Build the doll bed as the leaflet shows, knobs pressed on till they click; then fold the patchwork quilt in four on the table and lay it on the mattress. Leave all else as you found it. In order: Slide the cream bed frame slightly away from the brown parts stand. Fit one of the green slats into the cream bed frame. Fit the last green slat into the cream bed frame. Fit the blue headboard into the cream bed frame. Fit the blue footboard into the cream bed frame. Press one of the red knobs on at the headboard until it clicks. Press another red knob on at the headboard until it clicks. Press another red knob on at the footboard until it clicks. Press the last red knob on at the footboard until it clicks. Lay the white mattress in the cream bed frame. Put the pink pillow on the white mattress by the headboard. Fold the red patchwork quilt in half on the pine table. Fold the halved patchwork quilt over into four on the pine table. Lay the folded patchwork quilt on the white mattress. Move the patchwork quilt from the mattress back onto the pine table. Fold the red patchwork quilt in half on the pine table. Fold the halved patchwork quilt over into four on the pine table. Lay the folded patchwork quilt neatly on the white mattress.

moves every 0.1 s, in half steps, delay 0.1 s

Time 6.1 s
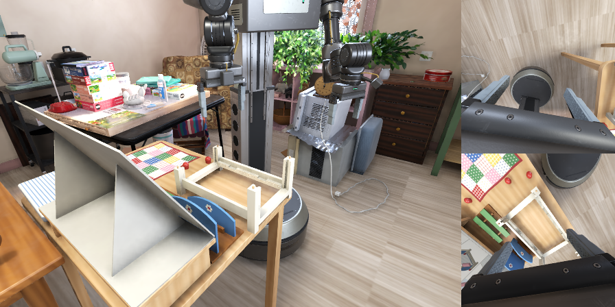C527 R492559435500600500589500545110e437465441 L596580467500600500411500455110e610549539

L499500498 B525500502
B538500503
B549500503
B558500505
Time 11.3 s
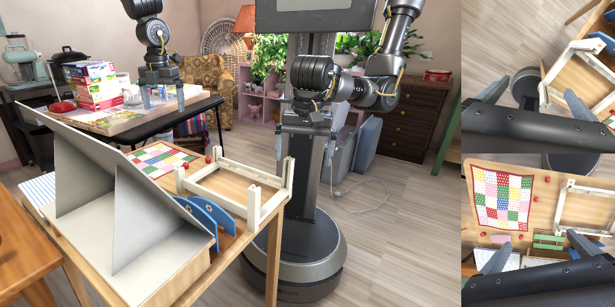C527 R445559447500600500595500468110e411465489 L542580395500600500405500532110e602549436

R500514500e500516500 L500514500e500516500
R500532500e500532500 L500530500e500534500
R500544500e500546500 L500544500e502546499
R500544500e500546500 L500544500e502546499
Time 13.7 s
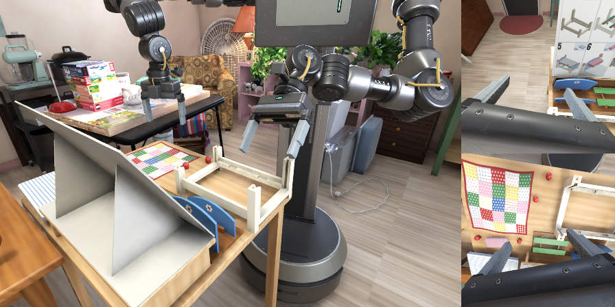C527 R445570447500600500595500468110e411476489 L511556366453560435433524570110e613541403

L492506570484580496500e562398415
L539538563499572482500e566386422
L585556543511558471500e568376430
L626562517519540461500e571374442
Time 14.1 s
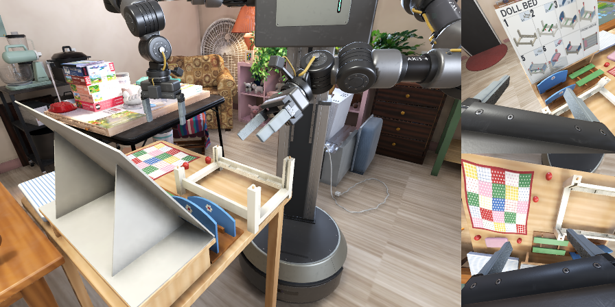C527 R445570446500600500595500468110e411476489 L508556378425553460478536590110e625521386

L655558495524524454500e569374455
L671548479526508450500e562380468
L680534471526496450500e562388480
L678520472526488453500e559400491
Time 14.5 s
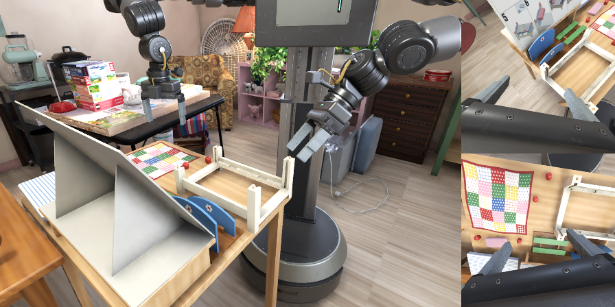C527 R445570446500600500595500468110e411476489 L537567379439577483504524597110e639497377

L672506473522482455500e556408497
L656498481521480460500e546422503
L638492486516478465500e541436506
L614490493515480470500e529450506
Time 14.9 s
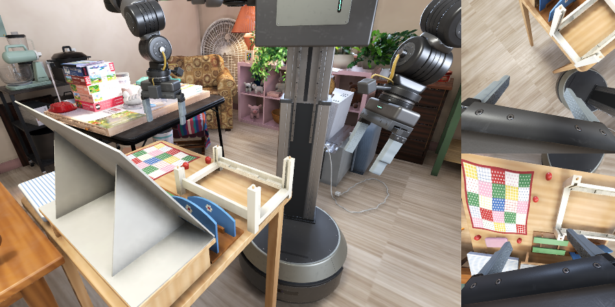C527 R445570446500600500595500468110e411475489 L571569374465594492498508600110e651479376

Re500502500 L586490496512482477500e522460506
L557492499508488486500e515474505
R500500500 L532496500504494491500
hold
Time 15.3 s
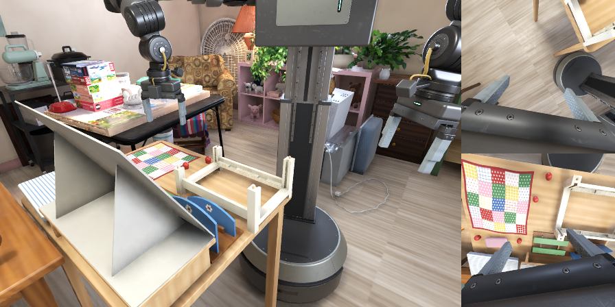C527 R445570446500600500595500468110e411476489 L590567374481598497487500599110e657471378

hold
R512508486500490500460
R525516471500478500460
R536524458500468500460
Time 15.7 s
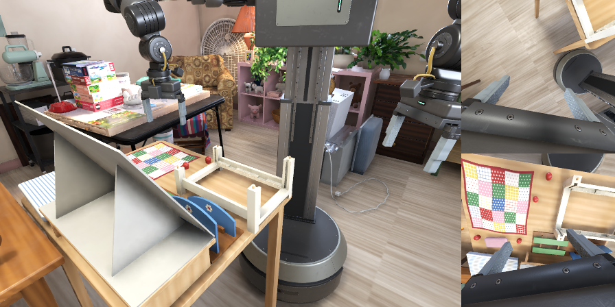C527 R446570446500600500595500470110e411476488 L591567374483599498486500599110e657470378

R539528452500464500500
R540528449500462500460
R541528451500462500460
R541528451498462501460
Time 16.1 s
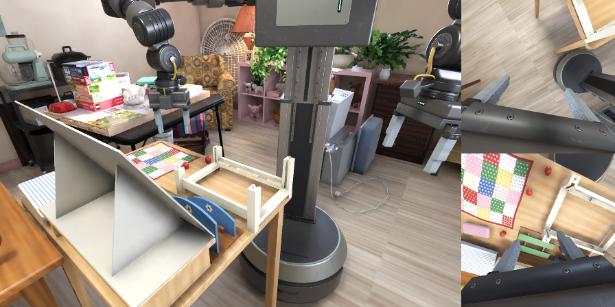C527 R454576436500600501600500495070e416479475 L591567373483599498486500599110e657470378

R542528450498462501500
R542528450500462500500e536514435
R541528451500462500500e536512439
R541528451499462498500e538514443
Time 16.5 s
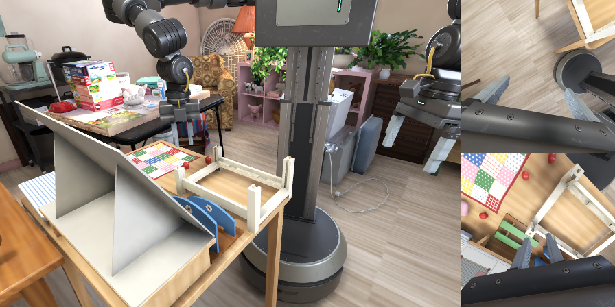C527 R462582426500600500598500522030e423483461 L591567374483599498486500599110e657470378

R541528451500462500500
R541528451500462500500
R542528450498460501500
R541528451498460501500
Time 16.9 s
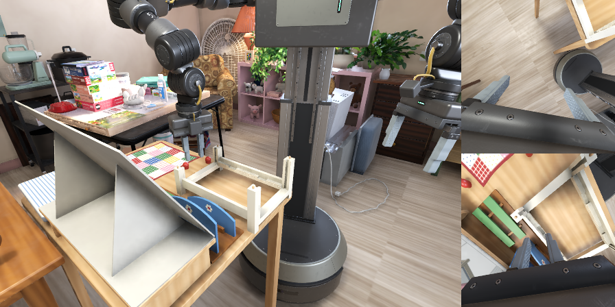C527 R470587417500600501590500544030e431487449 L591567374483599498486500599110e657470378

R542528450500462500500
R541528451499462498500
R538528454499464498500
R526530469498476501500
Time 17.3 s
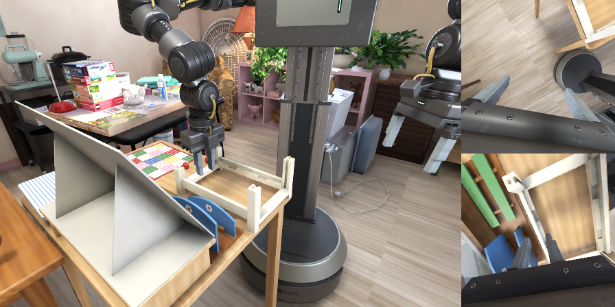C527 R478593407500600501574500567030e442491440 L591567374483599498486500599110e657470378

R514528485498488501500
R502518496
hold
hold
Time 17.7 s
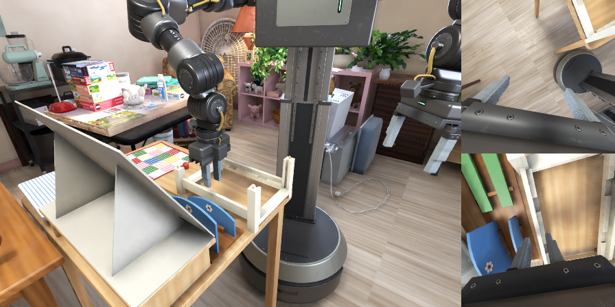C527 R483599401500600500563500578030e447494436 L591567373483599498486500599110e657470378

hold
R500526500
R500552500e515530498
R499560503e520536495
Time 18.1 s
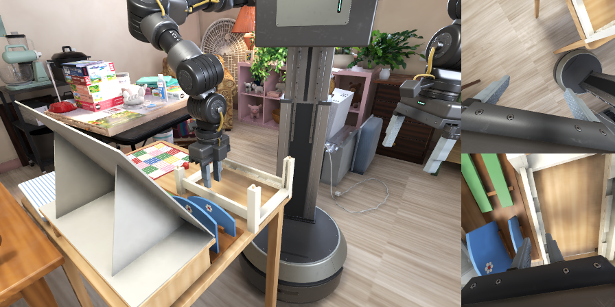C527 R483600401500600500563500578030e447495436 L591567374483599498486500599110e657470378

R500546500
R500526500
R500508500
R500500500
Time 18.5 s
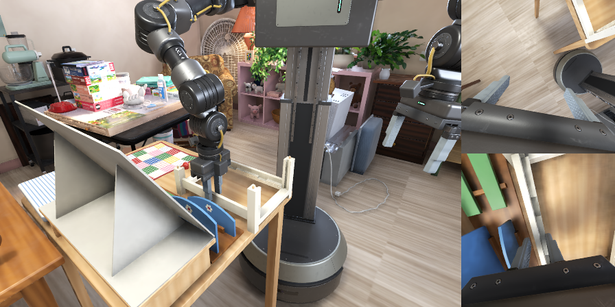C527 R483610402500600500563500578030e450501436 L591567373483599498486500599110e657470378

hold
R500500500500500500470
hold
hold
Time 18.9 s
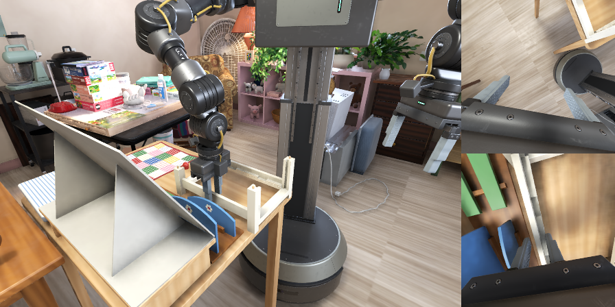C527 R483610402500600500563500578030e451501436 L591567374483599498486500599110e657470378

hold
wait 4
R499500503
R498500508
R498500517
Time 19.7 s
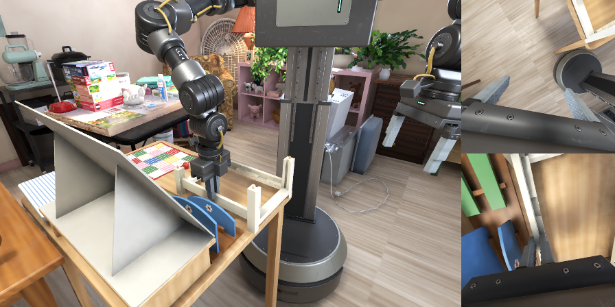C527 R483610402500600500563500578010e451501436 L591567373483599498486500599110e657470378

R496500528
R495500535
R494500534
R497500523
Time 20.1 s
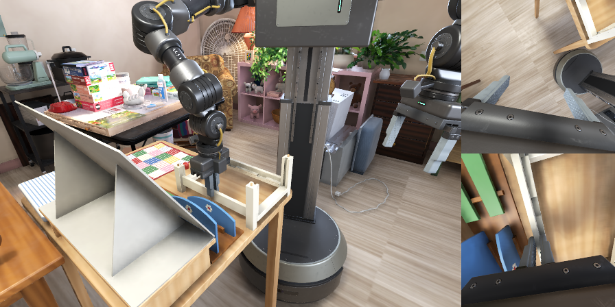C527 R482610405500600499563500577010e447502438 L591568373483599498486500599110e657470378

R498500513
hold
hold
R500500500
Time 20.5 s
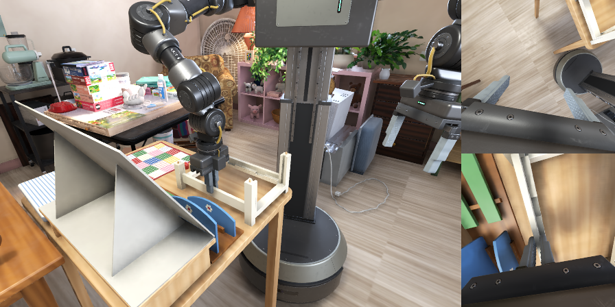C527 R482610409500600500563500577010e445502440 L591567373483599498486500599110e657470378

R500500500500498500528
hold
hold
hold
hold
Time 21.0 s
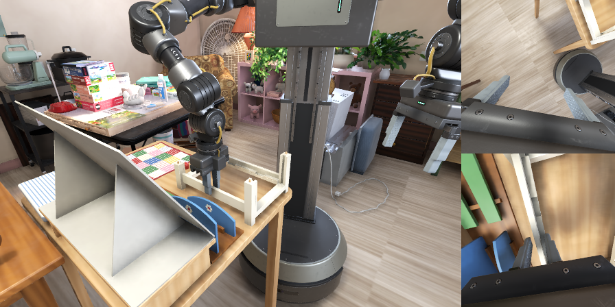C527 R482611409500600500563500578033e446502440 L591567374483599498486500599110e657470378

hold
R498494501
R491470501
R477448504
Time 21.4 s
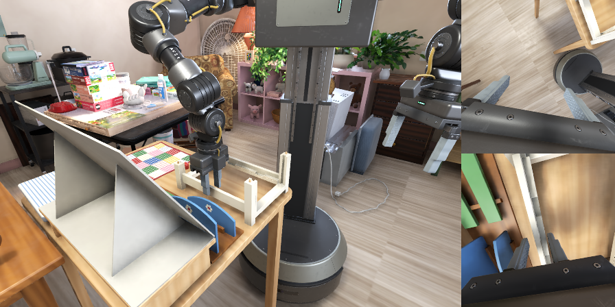C527 R481610409500600500563500578038e445501440 L591567373483599498486500599110e657470378

R441456509e459458524
R406480518
R384494519
R380498521
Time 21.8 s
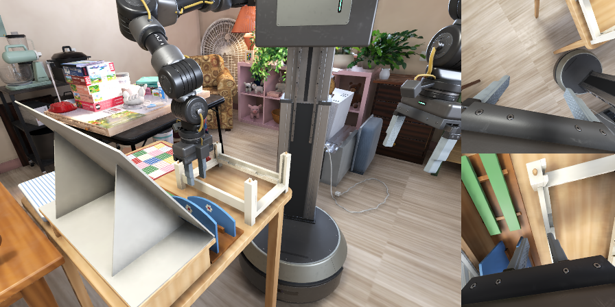C527 R471603411500600500563500578038e437494445 L591567374483598498486500599110e657470378

R379498520
R393500519e466484541
R422508513e480494526
R457518506
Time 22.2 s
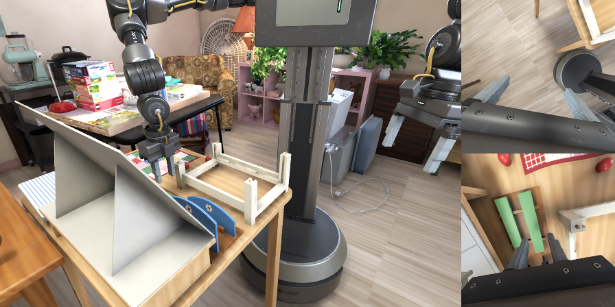C527 R447602414500600500563500578038e427491456 L591567374483599498486500599110e657470378

R486516504
hold
hold
R500500500
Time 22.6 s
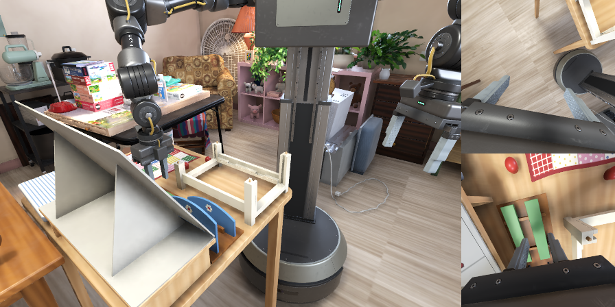C527 R441605415500600500563500578038e427492457 L591567373483599498486500599110e657470378

hold
R500506500
R501538502
R501568502
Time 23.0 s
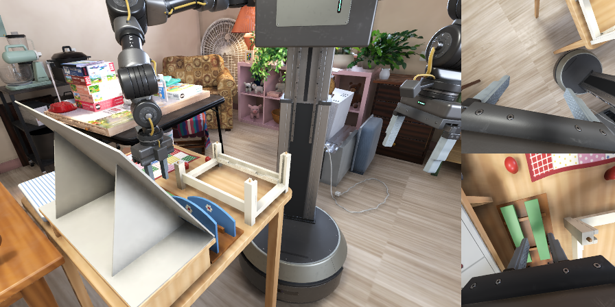C527 R441605415500600500563500578038e427493457 L591567374483599498486500599110e657470378

R501570502
R502552499
R500526500
R502508499
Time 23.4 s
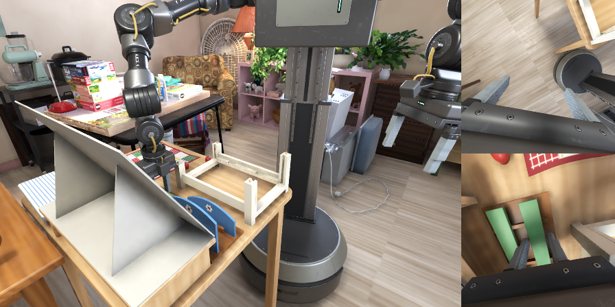C527 R442619415500600500563500578038e431502455 L591567373483599498486500599110e657470378

hold
hold
R498500501500500500462
hold
hold
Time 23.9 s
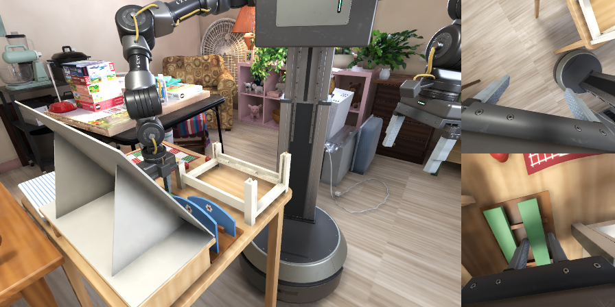C527 R442619415500600500563500578038e431503455 L591567374483599498486500599110e657470378

hold
hold
hold
hold
hold
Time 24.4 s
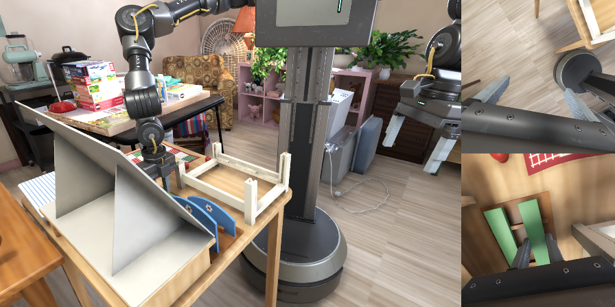C527 R442619415500600500563500578030e431503455 L591567374483599498486500599110e657470378

R500496500
R502478499
R504460500
R516450500500488500500e487458501
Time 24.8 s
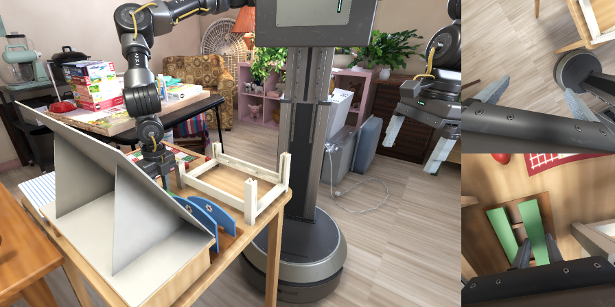C527 R442617415500600500563500578029e431502455 L591567373483599498486500599110e657470378

R530448499497476499500e490456494
R540454497496466498500e493462495
R546464499496462498500e494482501
R553476499496460498500e498498501
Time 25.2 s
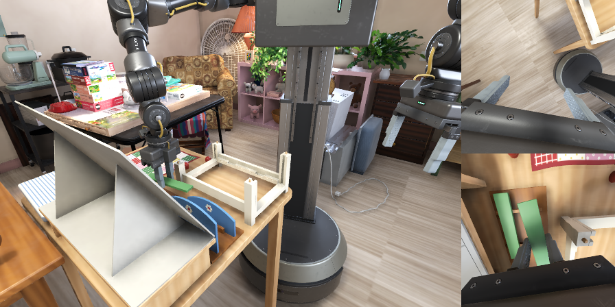C527 R448607415501600498548501588029e428493456 L591567374483599498486500599110e657470378

R555486498495460499500
R559492498495460499500
R561494497495460499500
R562498499496460498500
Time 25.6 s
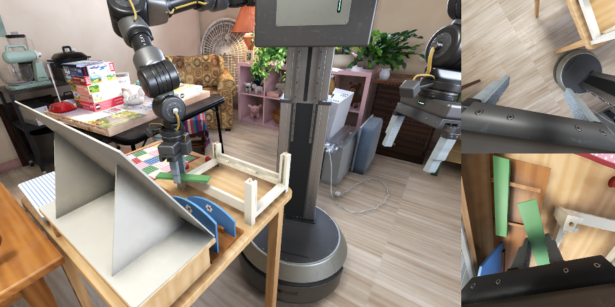C527 R459604415503600495521504598029e428493455 L591567374483599498486500599110e657470378

R562500499496458498500
R562500499496460498500
R562498499495460499500
R562498499495460499500
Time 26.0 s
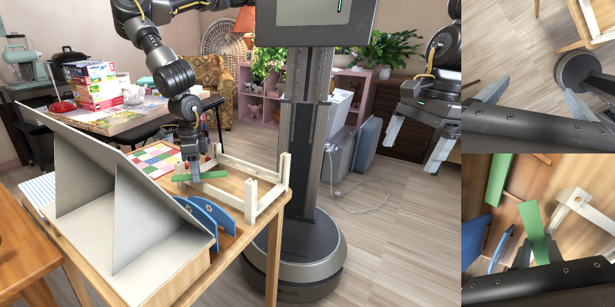C527 R472603415506600493492507599029e432493451 L591567374483599498486500599110e657470378

R560498500495460499500
R561498501496460498500e525498471
R561498501496460498500e527498470
R562498499495460496500e529502471
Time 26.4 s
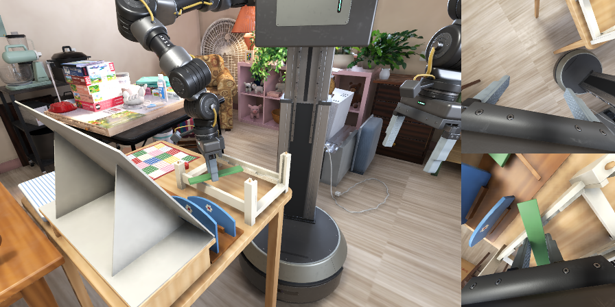C527 R483603415509599492468510594029e437494445 L591567374483599498486500599110e657470378

R562498499495460499500e529502471
R562498499495460499500
R563498500495460499500
R560498500496460498500 L500498500
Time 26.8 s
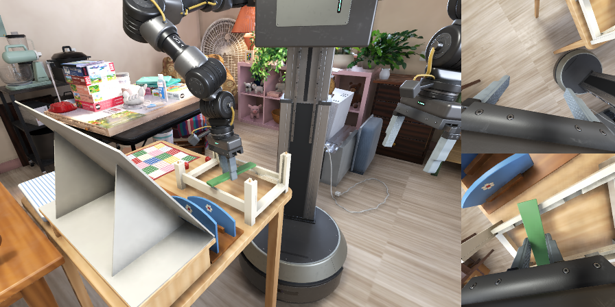C527 R497603415513599492440515579029e443494439 L591567374483599498486500599110e657470378

R556502500496462498500
R538512498496474498500
R519520501
R505514501
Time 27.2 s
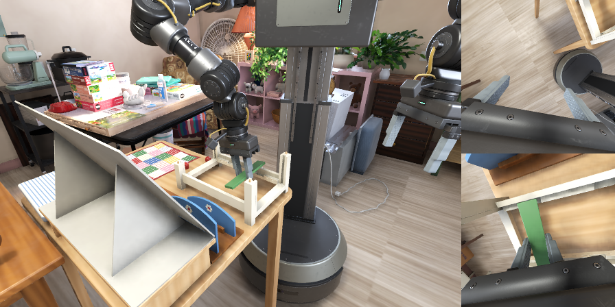C527 R507604415516598493424517563029e449496435 L591567373483599498486500599110e657470378

R500504500500500500500
R500500500
hold
hold
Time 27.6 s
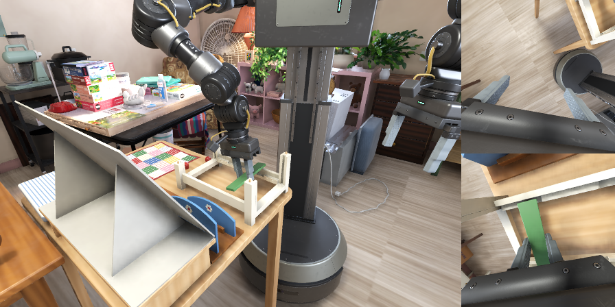C527 R507606415516598493424517563029e450497435 L591567374483599498486500599110e657470378

R500502500
R498508501
R497514499e496518509
R496518498498500501500e496528514
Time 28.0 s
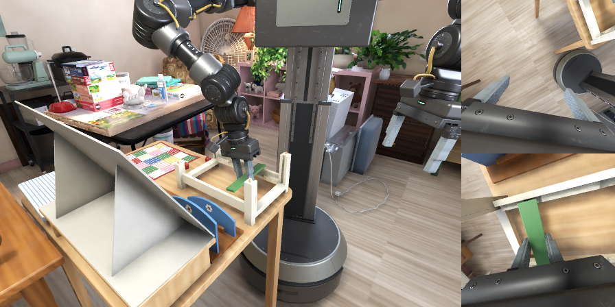C527 R507607415516598493424517563029e450498435 L591567373483599498486500599110e657470378

R496520498495502503500
R500518500492502507500
R501514502
R501512502
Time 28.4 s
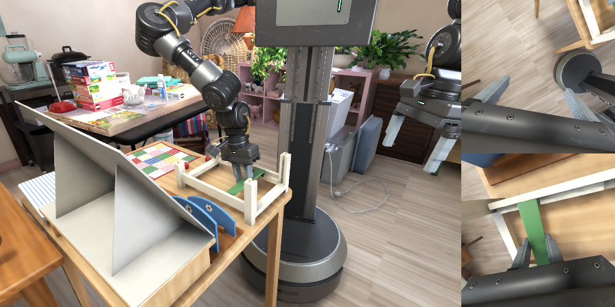C527 R506610414513598489424517563029e450503437 L591567374483599498486500599110e657470378

R496508505
R494502506
R496500505
R497502502
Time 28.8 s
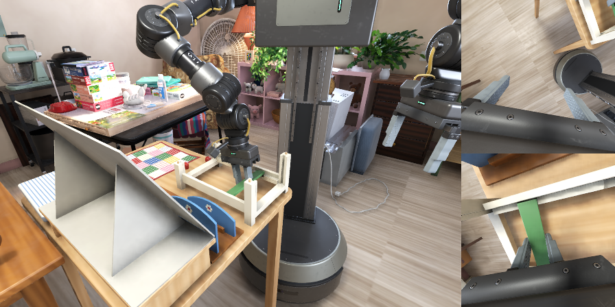C527 R506612415513599489424517563029e450504437 L591567373483599498486500599110e657470378

R498504501
R498506501502498503500
R498506501508498509500
R498506501512500516500
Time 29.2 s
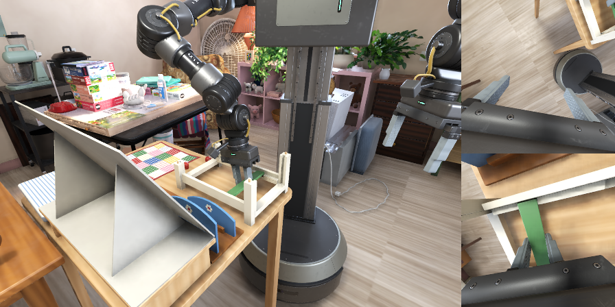C527 R506613415512599490424516563029e450504437 L591567373483599498486500599110e657470378

R500504500513500518500
R502504499513500518500
R502502499509500511500
hold
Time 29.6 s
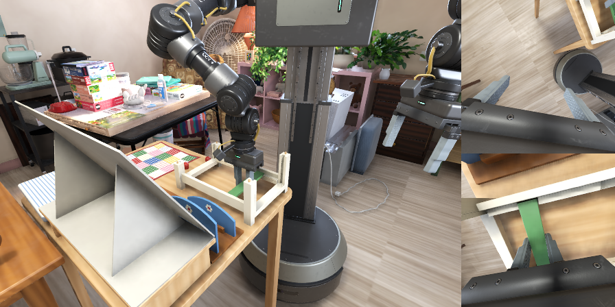C527 R506613415500600500423500563029e459504431 L591567373483599498486500599110e657470378

hold
R500500500500500500511
hold
hold
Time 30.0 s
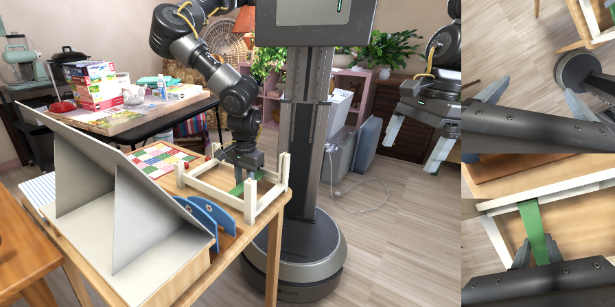C527 R506613415500600500423500564029e461504430 L591567374483599498486500599110e657470378

hold
R498496501
R496474500499504498500
R490452499497508499500
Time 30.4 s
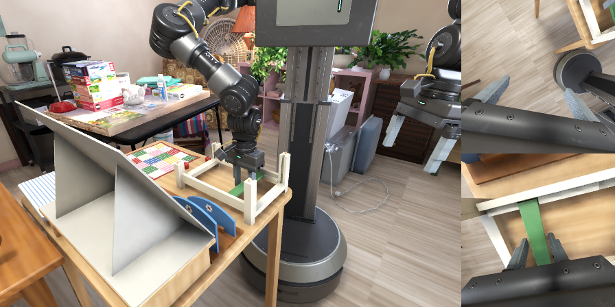C527 R506613415499600500423499563040e461504430 L591567373483599498486500599110e657470378

R476448498496520500500
R461464497495530499500
R447482496493536500500e451482527
R440492493492538498500
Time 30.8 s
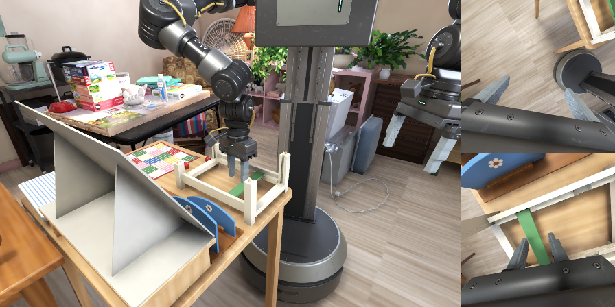C527 R500604414500600497434503575040e454498432 L591567373483598498486500599110e657470378

R439498494493538500500
R439498494493538500500
R441500495491538501500
R439500494490540499500
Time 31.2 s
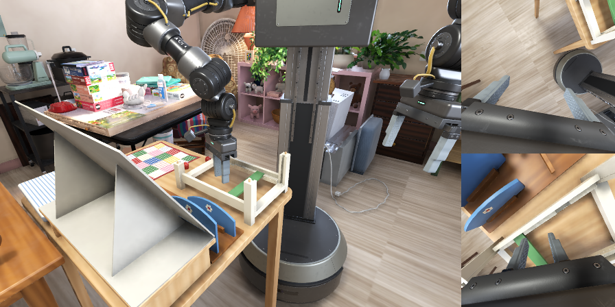C527 R487603413499600491457507590040e445497439 L591567373483599498486500599110e657470378

R437500495492540498500
R437498495492538498500
R439498494491538501500e468492533
R437498495491538501500
